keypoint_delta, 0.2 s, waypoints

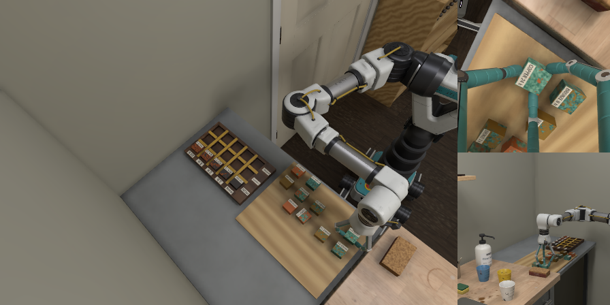R 295 1113 283, 0 100 0, -68 0 -74, 40, tips 0 -24 198, 24 12 199, -24 13 199. Base. Camera 1145, -10 87 49, 99 11 0

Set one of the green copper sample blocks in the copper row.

R499480501489500489509500511t500507498i488494496m513494496 B500500500
